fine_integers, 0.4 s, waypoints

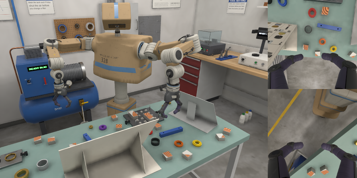R 414 -189 96, 0 0 -100, -21 98 0, 46, tips 0 -31 130, 0 31 131. L 330 535 213, -1 -1 -100, -92 39 0, 47, tips 0 32 131, 0 -31 131. Base. Camera 1108 802 728, -78 -48 -41, -52 85 -1
41439,-18909,9627,-3319,31201,12,4561,0,-3137,13037,0,3083,13066,32991,53548,21273,17311,-26076,121,4669,0,3191,13051,0,-3138,13108,0,0,0

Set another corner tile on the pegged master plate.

41453,-18990,9599,-3314,31206,32,4570,0,-3131,13037,0,3156,13144,32569,64407,10911,17465,-26091,-12,4690,0,3260,13055,0,-3143,13099,3,-3,-4
